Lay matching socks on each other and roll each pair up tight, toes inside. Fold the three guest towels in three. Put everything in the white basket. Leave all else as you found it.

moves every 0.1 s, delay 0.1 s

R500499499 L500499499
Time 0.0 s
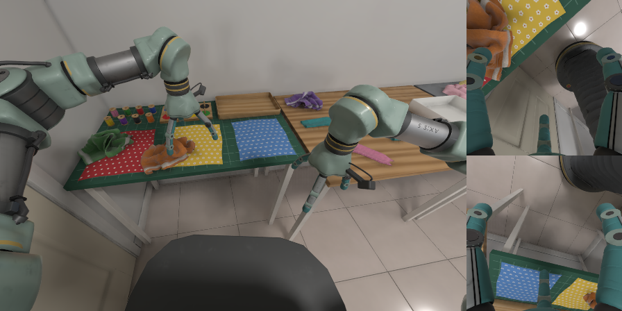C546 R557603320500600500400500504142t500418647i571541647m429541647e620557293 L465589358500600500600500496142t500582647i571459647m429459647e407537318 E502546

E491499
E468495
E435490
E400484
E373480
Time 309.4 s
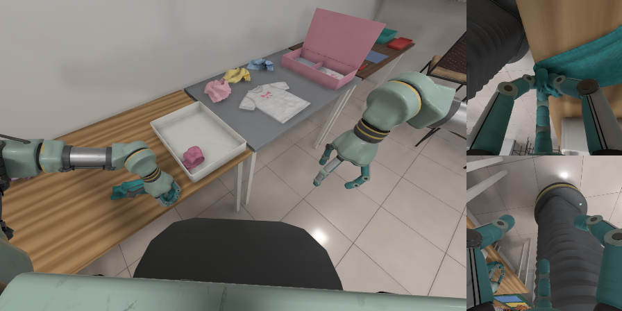C552 R566605316485598490501490400090t500447647i546526646m454526647e631549279 L438655320515598490417518552003t500512646i506495646m495494645e375564296 E503552

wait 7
L499497499497500495500
L499494500494501491500
L498491501492501488500
L498490502492501487500
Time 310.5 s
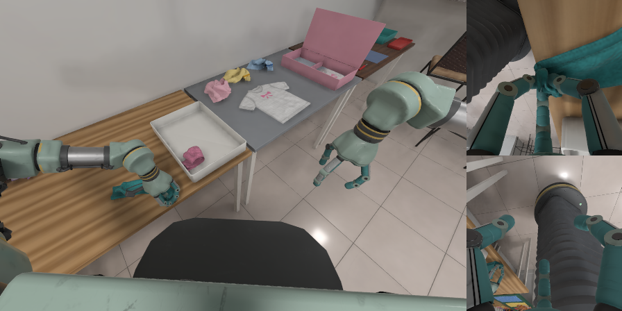C552 R566605316485598490501490400090t500447647i546526646m454526647e631549279 L438654320520597487418524552003t500512646i506495646m495494645e374564295 E503552

L497491501492501488500
L498491501493501488500
L498492500493501489500
L498492501493500489500
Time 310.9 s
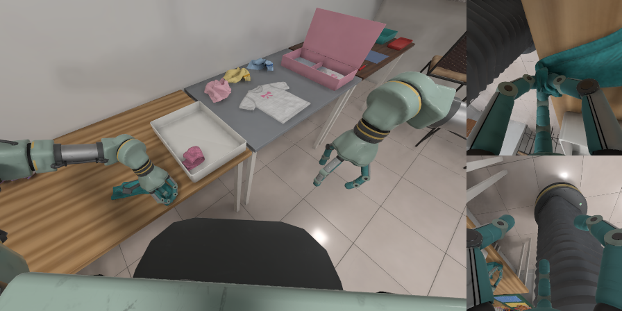C552 R566605316485598490501490400090t500447647i546526646m454526647e631549279 L438651320532592479423539550003t500512646i506495646m495494645e372564292 E503552

L498493501493500490500
L497494501493501490500
L496494501493501490500
L495494502493501490500
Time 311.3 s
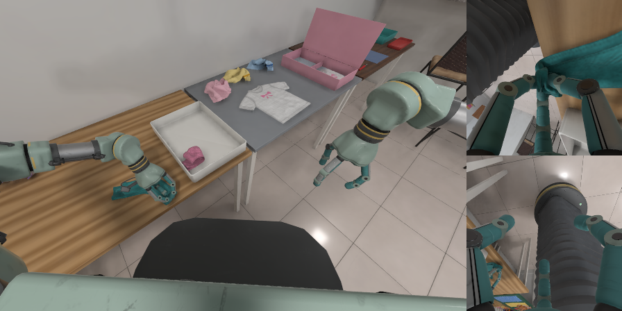C552 R566605316485598490501490400090t500447647i546526646m454526647e631549279 L437650320542586472428551547003t500512646i506495646m495494645e371565291 E503552

L495494503493501490500
L494495504494501490500
L494496504494501490500
L493497504495500491500
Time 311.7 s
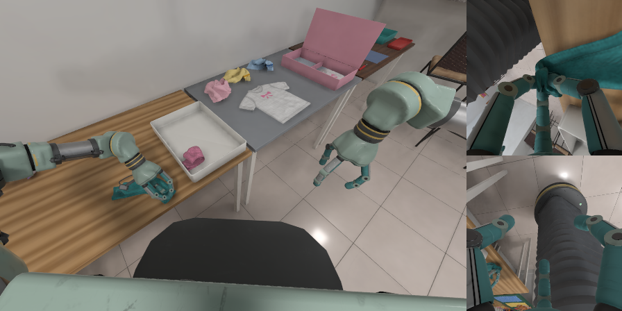C552 R566605316485598490501490400090t500447647i546526646m454526647e631549279 L436648321550579465434561544003t500512645i506495646m495494645e372566291 E503552

L493498504495500492500
L493499504495500493500
L493499504495500493500
L493500504496500493500
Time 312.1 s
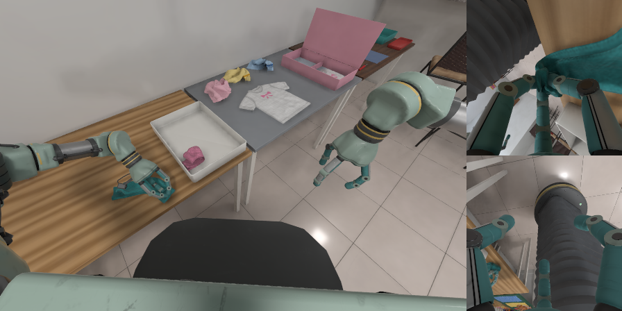C552 R566605316485598490501490400090t500447647i546526646m454526647e631549279 L434647323557572461440569540003t500512645i506495646m495494645e373568291 E503552

L492500504496500494500
L492501505497500495500
L492501505497500496500
L493501505497500496500
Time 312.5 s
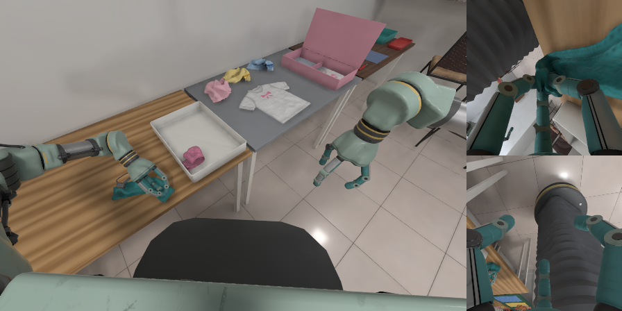C552 R566605316485598490501490400090t500447647i546526646m454526647e631549279 L432648324562567458445575537003t500512645i506495646m495494645e374570293 E503552

L493501504
L493502504
L493502503499500499500
L493503503
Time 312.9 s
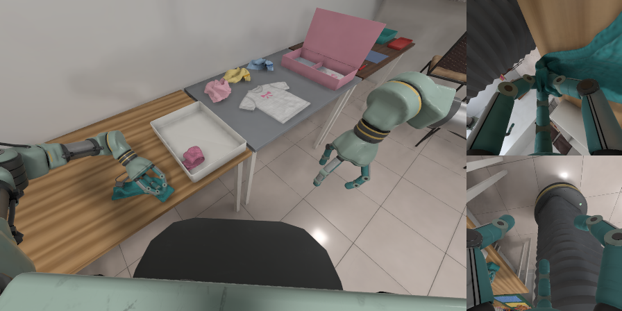C552 R566605316485598490501490400090t500447647i546526646m454526647e631549279 L429648326563564457447577536003t500512645i506494646m495494645e376572294 E503552

L494503503
L494503503500500499500
L496502502
L497501501
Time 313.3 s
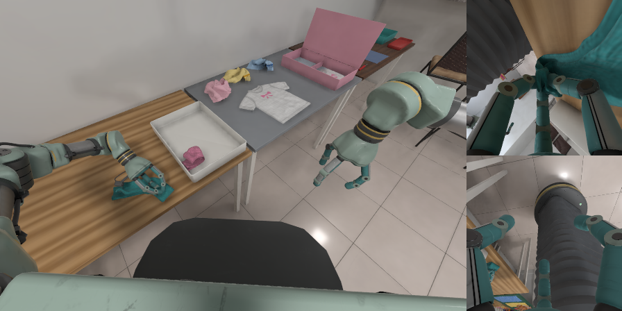C552 R566605316485598490501490400090t500447647i546526646m454526647e631549279 L427650327564563456448578535003t500512645i506494646m495494645e377573295 E503552

hold
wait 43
Lt500493497
Lt500506500
hold
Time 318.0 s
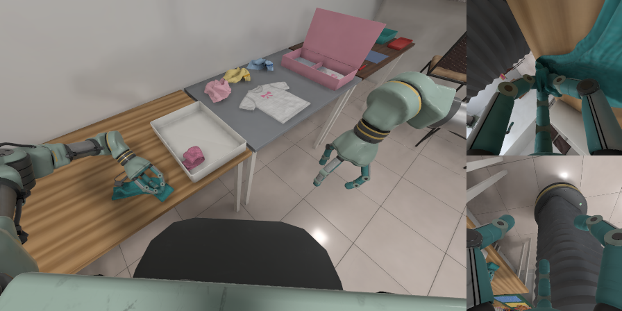C552 R566605316485598490501490400090t500447647i546526646m454526647e631549279 L427650328564563456448578535003t500512646i506495646m495494645e378573296 E503552

Lt500506500
Lt500505500
hold
hold
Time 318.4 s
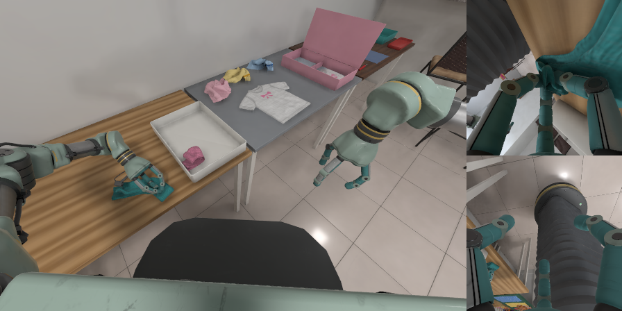C552 R566605316485598490501490400090t500447647i546526646m454526647e631549279 L427650328564563456448578535006t500522646i505502644m495501644e378573296 E503552

hold
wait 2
L501498498501500502500
L502497498503500505500
L502496497506500509500
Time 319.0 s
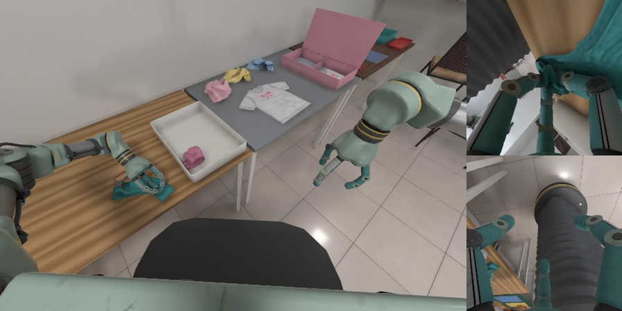C552 R566605316485598490501490400090t500447647i546526646m454526647e631549279 L427650328564563456448577536007t500523646i505502644m495501644e378573296 E503552

L502495497508500512500
L502495497510500514500
L503495497511500516500
L503497497512500517500
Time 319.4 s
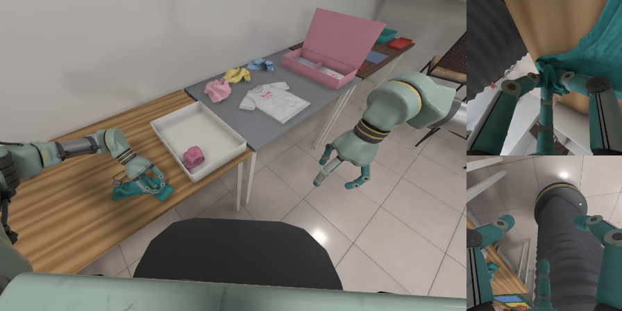C552 R566605316485598490501490400090t500447647i546526646m454526647e631549279 L427650327555574462439567542007t500523646i505502644m495501644e374569293 E503552

L503498498512500517500
L503500498513500517500e495484498
L503501498513500517500
L503501498513500518500
